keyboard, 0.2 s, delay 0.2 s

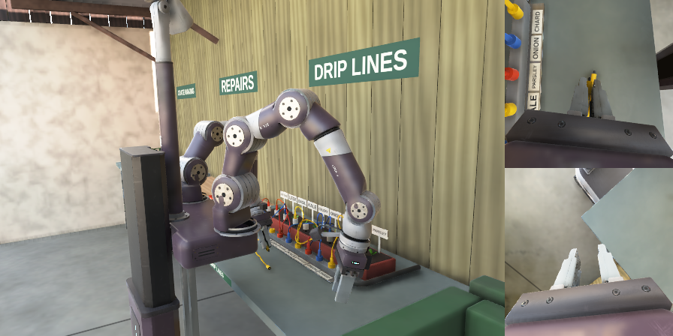R 195 455 841, -20 97 11, 6 -10 99, 32. L 36 550 1402, 27 81 -52, -95 13 -28, 11. Base. Camera 636, -1 17 99, 100 4 0

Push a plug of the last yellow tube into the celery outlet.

L> a15 r16 w24 i7 e3 x10
